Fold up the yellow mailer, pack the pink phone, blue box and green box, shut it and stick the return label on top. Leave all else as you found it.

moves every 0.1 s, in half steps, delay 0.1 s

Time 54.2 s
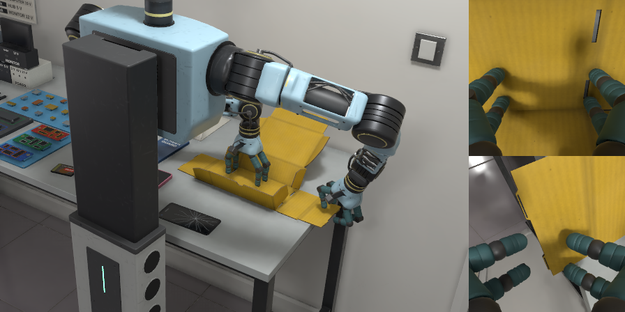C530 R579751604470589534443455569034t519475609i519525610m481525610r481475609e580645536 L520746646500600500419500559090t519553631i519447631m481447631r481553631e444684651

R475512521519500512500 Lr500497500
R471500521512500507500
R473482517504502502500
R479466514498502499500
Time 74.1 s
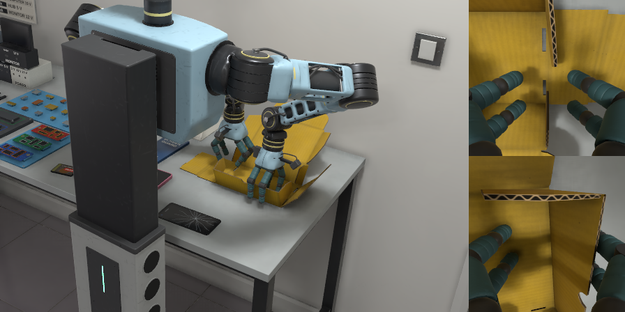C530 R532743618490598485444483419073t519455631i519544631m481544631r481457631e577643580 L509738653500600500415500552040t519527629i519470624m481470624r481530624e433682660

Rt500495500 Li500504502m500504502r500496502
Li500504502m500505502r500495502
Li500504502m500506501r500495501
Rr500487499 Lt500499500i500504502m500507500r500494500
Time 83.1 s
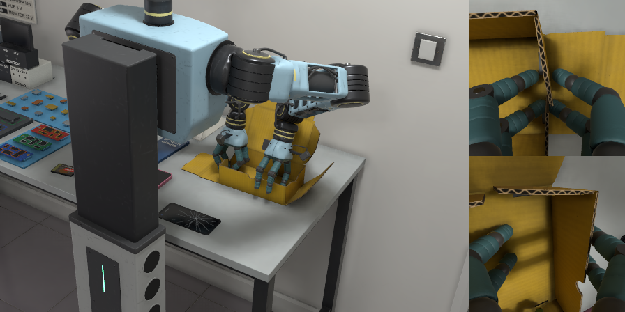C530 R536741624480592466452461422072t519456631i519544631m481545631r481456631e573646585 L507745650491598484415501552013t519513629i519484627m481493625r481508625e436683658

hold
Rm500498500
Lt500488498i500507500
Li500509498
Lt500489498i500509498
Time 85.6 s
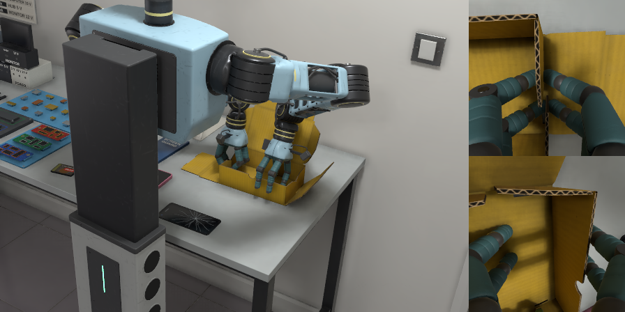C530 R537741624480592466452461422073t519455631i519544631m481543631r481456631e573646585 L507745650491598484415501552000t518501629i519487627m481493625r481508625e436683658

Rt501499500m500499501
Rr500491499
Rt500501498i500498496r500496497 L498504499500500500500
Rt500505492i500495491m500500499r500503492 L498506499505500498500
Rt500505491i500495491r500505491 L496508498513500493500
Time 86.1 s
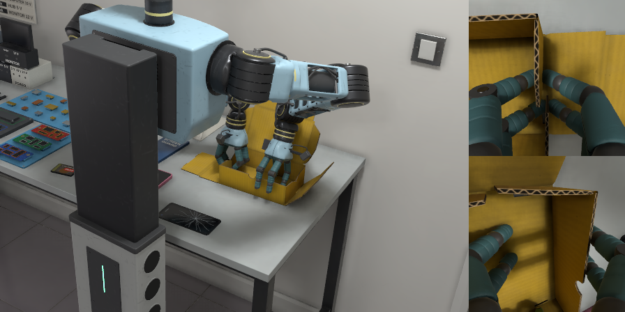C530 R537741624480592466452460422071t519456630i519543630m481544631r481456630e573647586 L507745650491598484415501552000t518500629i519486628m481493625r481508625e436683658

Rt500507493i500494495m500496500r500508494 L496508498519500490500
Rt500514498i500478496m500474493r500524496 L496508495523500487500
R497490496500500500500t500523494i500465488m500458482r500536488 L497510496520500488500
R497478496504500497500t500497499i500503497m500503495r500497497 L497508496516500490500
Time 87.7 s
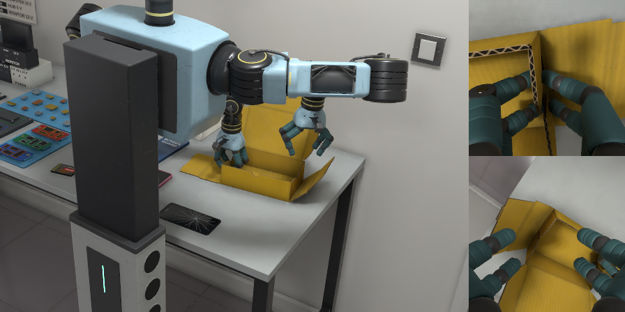C530 R561709617491600501400491496060t519462620i519538620m481538620r481462620e584628545 L507745650500600500415500552000t518499628i519486628m481493625r481508625e431684658

R605540463508584540500
R590538466507570538500
R559526479506546523500
R531512489503524511500
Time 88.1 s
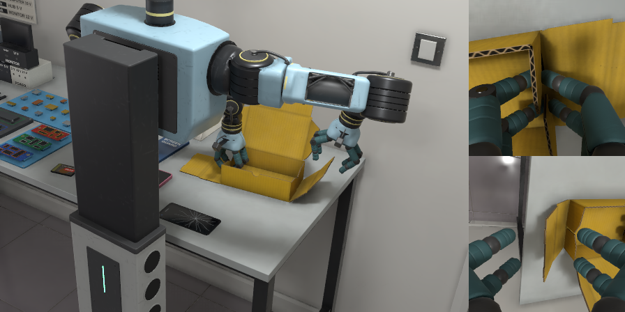C530 R577715612472595514414469540060t519461620i519538620m481538620r481462620e582632534 L507745650500600500415500552000t518499628i519485628m481493625r481508625e431684658

hold
R500500500500502500500
hold
hold
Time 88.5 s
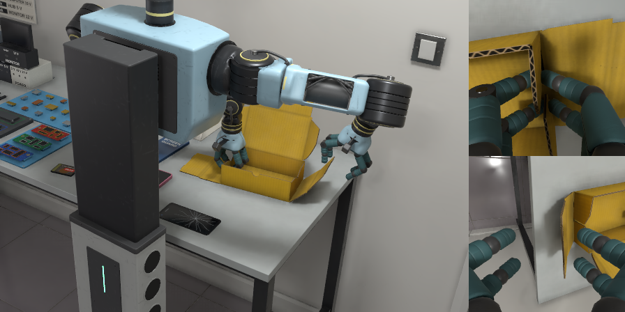C530 R580716611470594517418466546060t519461620i519538620m481538620r481462620e581632534 L507745650500600500415500552000t518499627i519485628m481493625r481508625e431684658

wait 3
R496498500
R494498499
hold
hold
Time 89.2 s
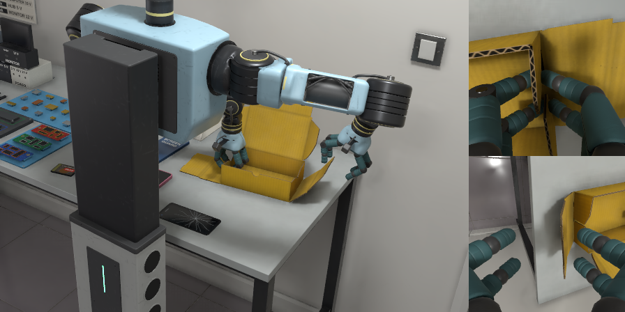C530 R580716611470594516418466546060t519461620i519538620m481538620r481462620e581632534 L507745650500600500415500552000t518499627i519485628m481493625r481508625e431684658

hold
R514510512502494505500e508494524 L496510500
R531522523506488510500 L496512500
R543534534508484515500 L496514500
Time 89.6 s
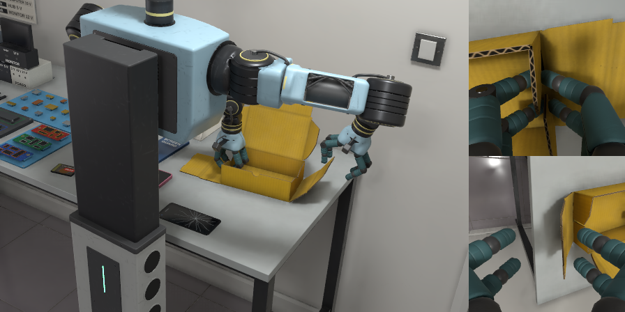C530 R581717612467593517418463543060t519461620i519538620m481538620r481462620e582632537 L507745650500600500415500552000t518499627i519485628m481493625r481508625e431684658

R542542536510486516500 L496516500
R527550530510490519500
R510556523512494520500
R499556515512496520500
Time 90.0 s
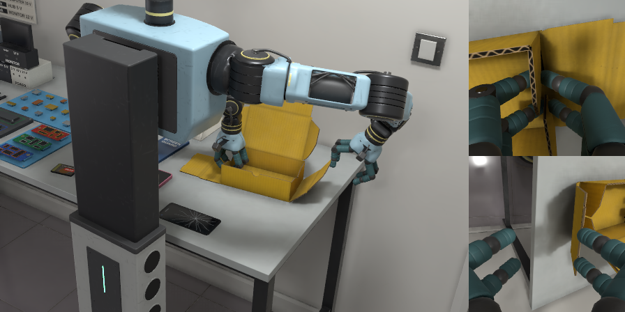C530 R587725618456588519420452535060t519461620i519538620m481538620r481462620e584637548 L507746650500600500415500552000t518499627i519485628m481493625r481508625e431684658

R486546513509498518500
R458520519507500517500
R427492532508500515500
R400476540508500515500
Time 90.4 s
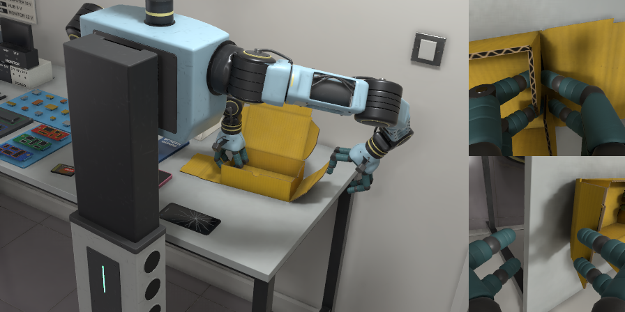C530 R581730621446581522425442532060t519461620i519538620m481538620r481462620e583641552 L507746650500600500415500552000t518499627i519485628m481493625r481508625e431684658

R387474547506500514500
R382488549503500508500
R384508550499500497500e500496534
R399528542493500483500
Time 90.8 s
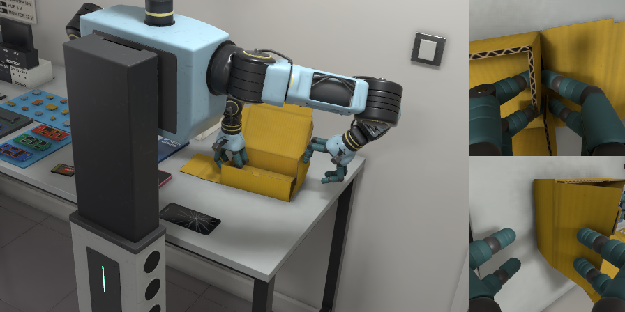C530 R563728629442578524428438530059t519461620i519537620m481537620r481462620e583641554 L507746650500600500415500552000t518499627i519485628m481493625r481508625e431684658

R420536532488500471500
R449528520489500474500i500503501
Rm500503501
hold
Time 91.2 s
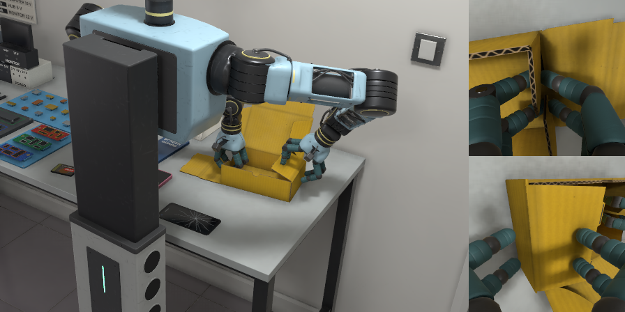C530 R552732633453586520421449533060t519462620i519537620m481537620r481462620e583639561 L507746650501600500415501552000t518499627i519485628m481493625r481508625e431684658

Ri500502501m500502501
hold
hold
R488506498493496496500t500513490i500487490m500487490r500512490
R480510494483494493500t500507499i500489498m500490498r500510498
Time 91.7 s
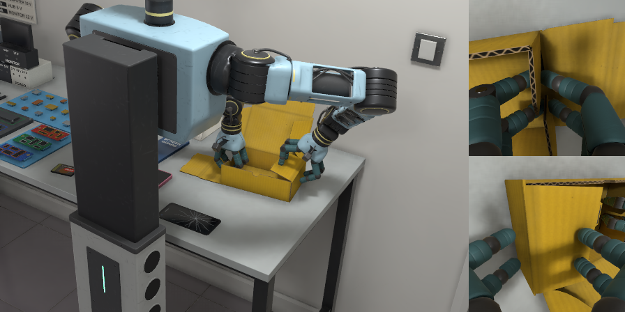C530 R552733633454586519420450534061t519462620i519539620m481539620r481462620e583638562 L507745650501600500415500552000t518499627i519485628m481493625r481508625e431684658

R479518489472490492500t500515495i500476492m500476492r500522492
R487524486467486494500t500517491i500473485m500472485r500526485
R487530482461484497500t500514491i500481488m500479488r500521488
R488530485459482501500t500508491i500492491m500490491r500515489
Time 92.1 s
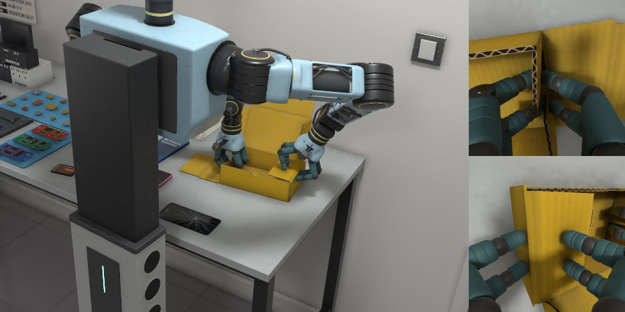C530 R551735630456590504417457536017t518480612i519513610m481518611r481478612e581638570 L507746650500600500415500552000t518499627i519485628m481493625r481508625e431684658

R486528484459482505500t500498499i500506501m500501500r500505497
R484528483459482510500t500495502i500510504m500504501r500501500
R482526482459482513500t500491503i500517505m500513504r500490504
R483522480461484514500i500517504m500512503r500490505
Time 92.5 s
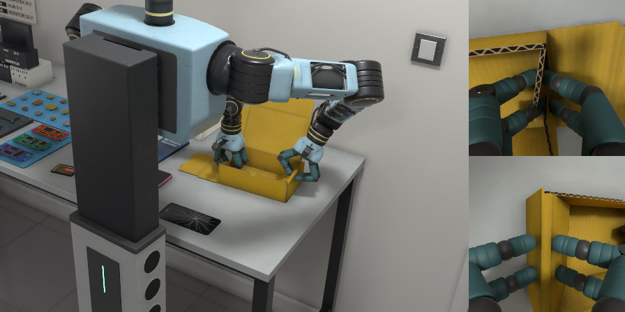C530 R550739627454587480415463537018t518481609i519515607m481518607r481482607e577643581 L507746650500600500415500552000t518499627i519485628m481494625r481508625e431684658

R487516486472488510500i500509502m500511503r500490504
Ri500503500m500507501r500493502
Rm500506501r500497501
R499502497497498501500i500500499r500498500
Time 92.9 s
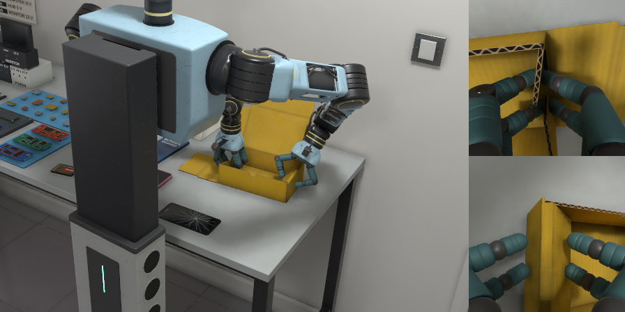C530 R548741625452580465414464537034t519475610i519526610m481526610r481474611e573647586 L507746650501600500415501552000t518498627i519485628m481494625r481508625e431684658

R499502497
hold
R500500500500500500500r500500499 L500500500500500500500
Rm500505500r500501499
hold
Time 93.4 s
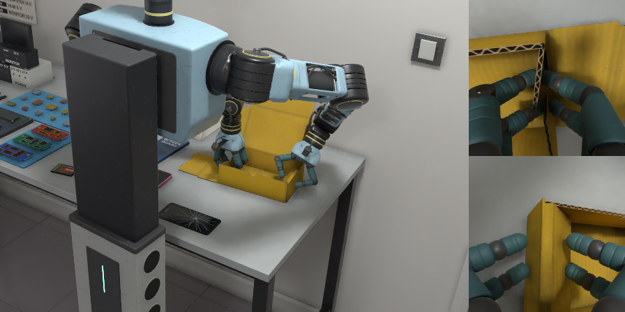C530 R549741625452580465414464536034t519475610i519525609m481526610r481474611e573647586 L507745650500600500415501552000t518499627i519484628m481493625r481508625e431684658

Rr500501499
Rm500504500
hold
R497504494492496503500
R495510488480492508500m500504499
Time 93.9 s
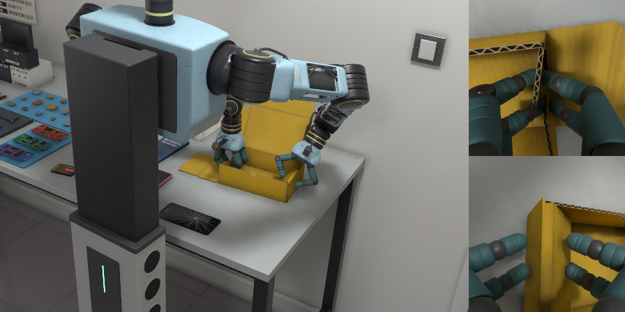C530 R549741625452580465414464536034t519475610i519525609m481526610r481474610e573647586 L507745650500600500415501552000t518499627i519484628m481493625r481508625e431684658

R492514485472490510500
R491516486470488509500m500504499
R492516489477492501500m500504500
R495516493485494494500
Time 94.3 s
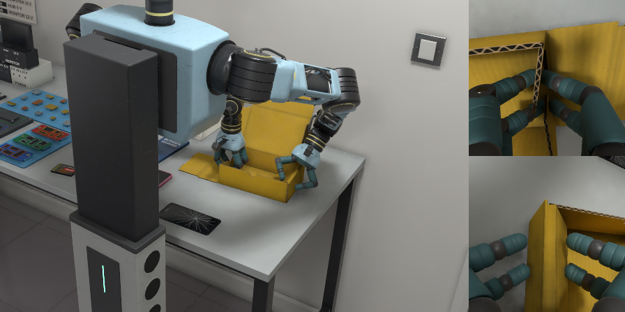C530 R548742623450572452414465537034t519475610i519525609m481525609r481475609e566653593 L507745650500600500415501553000t518499627i519484628m481493625r481508625e431684658

R495514493491498491500
R497514494492498489500
R495516493492498489500
R492516494489498490500
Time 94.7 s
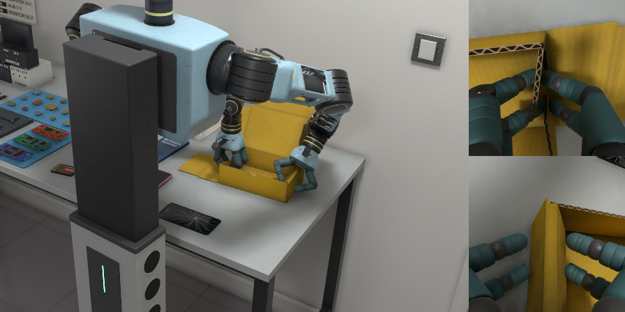C530 R548744623454573449412471538034t519475610i519525609m481525610r481475609e565653594 L507745650500600500415500552000t518499627i519484628m481493625r481508625e431684658

R492514494490498493500
hold
hold
hold
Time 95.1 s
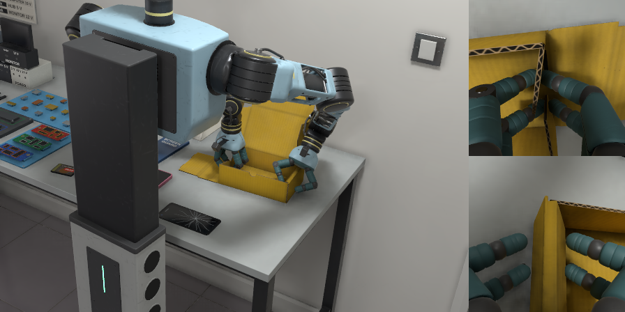C530 R549744623457575450411475539034t519475610i519525609m481526610r481475609e565652594 L507745650500600500415500552000t518499627i519484628m481493625r481508625e431684658

R493504492488496498500t500504500i500495500m500502500r500505500
R494496490485496494500m500501500
R497492489482496486500t500504500m500500499
R498488490482496482500t500506500i500495500m500499500r500505500e490502515
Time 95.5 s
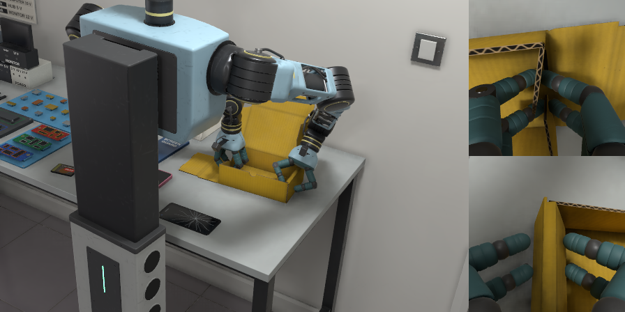C530 R549744622459575447411479540026t519479610i519521609m481526610r481479609e565652594 L507745650500600500415500552000t518499627i519484628m481493625r481508625e431684658

R499490493483496477500i500495500m500499500r500505500e488504510
R499492493485496476500t500506500i500495500m500499500r500505500e489506508
R502496492487498477500t500506500i500501500m500499500r500500499e488504514
R504498493490498481500t500506500m500499500r500499500
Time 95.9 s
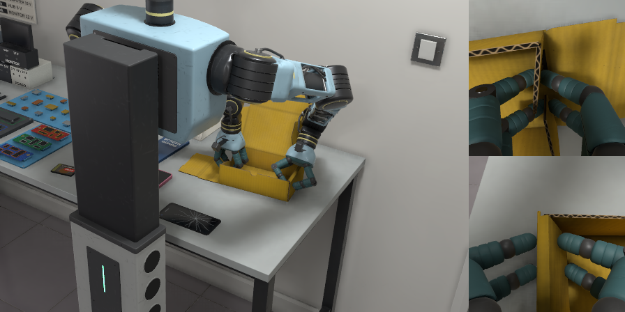C530 R550742621470575441408494540016t519485610i519517609m481526610r481483609e564652596 L507745650500600500415501552000t518499627i519484628m481493625r481508625e431684658

R505500494492498485500t500503497i500495497m500494497r500505497
R507500495493498487500t500507493i500484490m500484491r500515491
Rt500512488i500477482m500476483r500522482
Rt500512488i500479482m500478483r500519483
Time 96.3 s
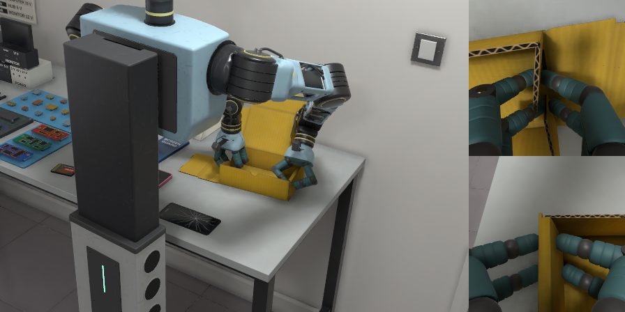C530 R551743621476574438408503539005t519490606i519512606m481515605r481491605e563651597 L507745650500600500415501552000t518498627i519484628m481493625r481508625e431684658

Rt500512491i500481484m500486491r500516487
Rt500512492i500481484m500492496r500516487
hold
Rm500491496
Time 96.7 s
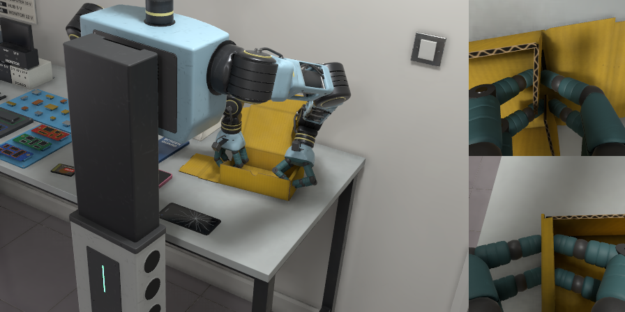C530 R551743621477575438408504539002t519492606i519511607m481512604r481493605e563651597 L507745650500600500415501552000t518498627i519484628m481493625r481508625e431684658

Rr500516485
hold
R496502498t500509493i500483485m500494498r500513488
R495510497498500499500t500506496i500486490m500499502r500510492
R495518497497500496500t500504497i500489492m500502503r500507494e485524503
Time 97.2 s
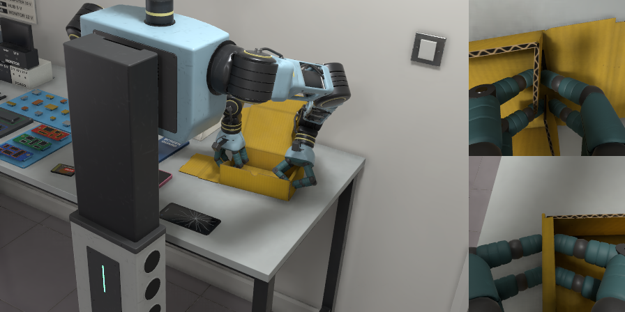C530 R551743621477575438408504539003t519492607i519511607m481512605r481493606e563651597 L507745650500600500415501552000t518498627i519484628m481493625r481508625e431684658

R495520497496500495500t500503498i500491494m500504504r500506495e483530502
R495524497497500494500t500503498i500492494m500505504r500504496e481532506
R495524497495498493500i500494497m500500499r500502499e478528511
R495526497493498492500t500503499m500499497
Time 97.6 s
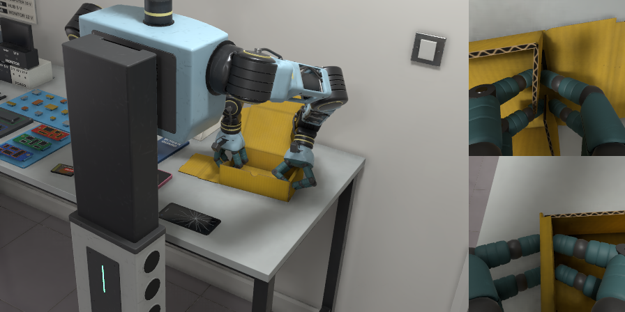C530 R551744621479576438409508541003t519491606i519510606m481516608r481493605e563653597 L507745650501600500415500552000t518498627i519484628m481493625r481508625e431684658

R495526497489498490500t500502500i500495499r500501500
Ri500496499m500500499
R494522495487496495500r500501500
Rm500501500
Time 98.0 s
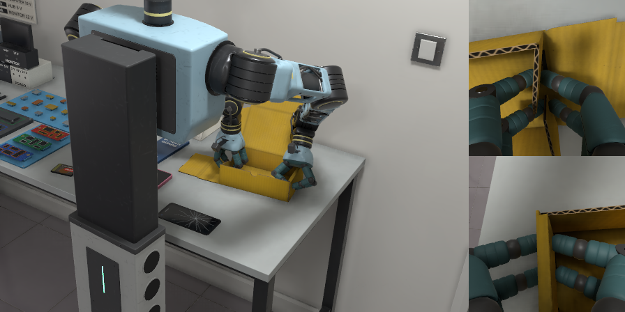C530 R552745621482578440410511542004t519490608i519510606m481516606r481492606e563652597 L507745650501600500415500552000t518498627i519484628m481493625r481508625e431684658

hold
hold
hold
R493520492481494497500i500497499
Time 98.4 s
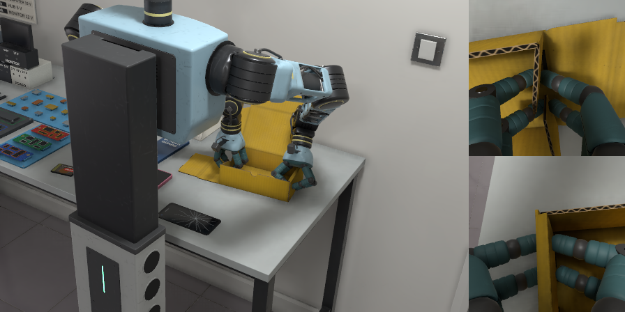C530 R552745621482578440410512542004t519490608i519510606m481516606r481492606e563652597 L507745650500600500415500552000t518498627i519484628m481493625r481508625e431684658

R495520493480496492500
R495520493479496489500
R492520494477496488500
R492520494
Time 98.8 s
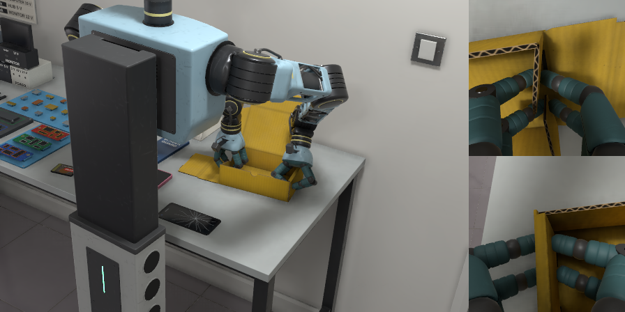C530 R552745621486578439411517543004t519490608i519510606m481517606r481493606e562652598 L507745650500600500415500552000t518498627i519484628m481493625r481508625e431684658

hold
hold
hold
R493508492 L501496503
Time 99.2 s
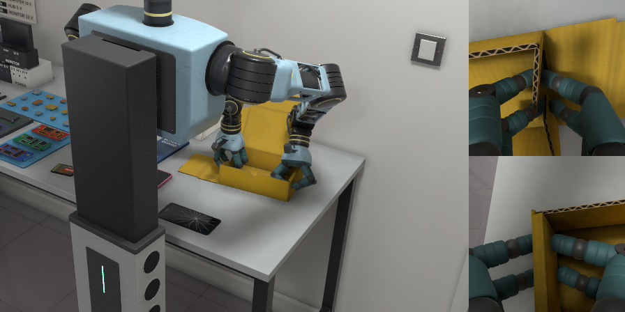C530 R552745621488578438411520542005t519489608i519510606m481517606r481493606e562652598 L507745650500600500415500552000t518498627i519484628m481493625r481508625e431684658

R491498486 L499490502500502500500
R482496466481506501500 L501490494500512500500
R471498439484520501500 L501490485500524500500
R463500420487528500500 L504492475500532500500
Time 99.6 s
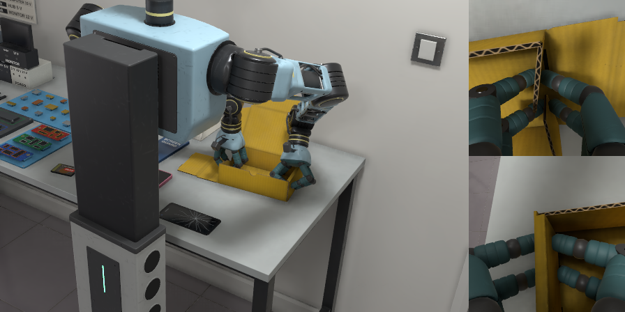C530 R550744619485575436413521545005t519490608i519511607m481518606r481493606e564651596 L507745650500600500418500557000t518499627i519484629m481493625r481509626e431684659

R463502415490530502500 L506494471500532500500
R467504426490528502500 L509496475500528500500
R472504442492524503500 L508498480501524498500
R479504462 L506498489501516498500
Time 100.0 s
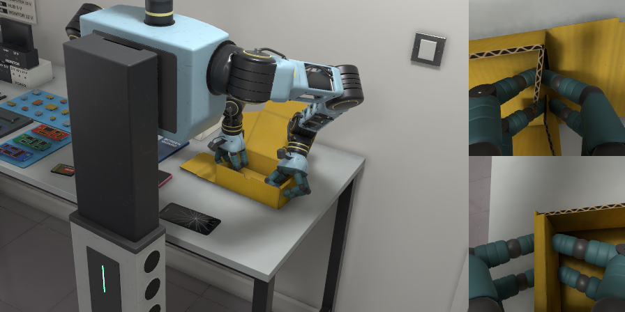C530 R545743607475574438422522558005t519490609i519511607m481518606r481493606e571649588 L508744645500600500429500570000t518499627i519484629m481493625r481509626e433683659

L503498495
hold
hold
hold
R497512494502500513500t500501499i500498499 Lt500512502i500490501m500482504r500516503
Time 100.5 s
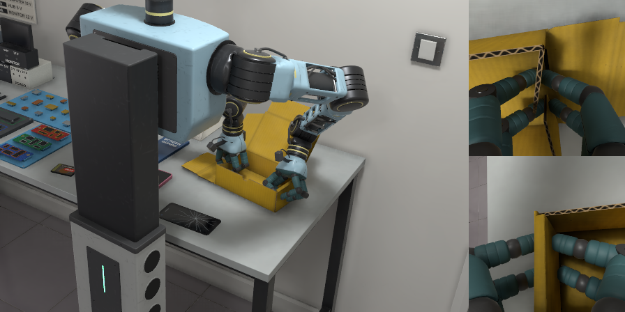C530 R543743605473574439424522561005t519490609i519511607m481518606r481493606e572648586 L508744645500600500431500573000t518499627i519484629m481494625r481509626e433683659

R498518495511500522500t500501500i500500499m500499500 Lt500521501i500509495m500498499r500499498
R498520495509500521500t500498500i500502500m500502500r500498500 Lt500509497i500524486m500513490r500484489
R500516496504498514500t500496500i500504500m500505501r500496500 Lt500501495i500526485m500521487r500479487
R503508499504500505500t500487500i500511501m500509505r500486501 Lt500495494i500516489m500515489r500485489
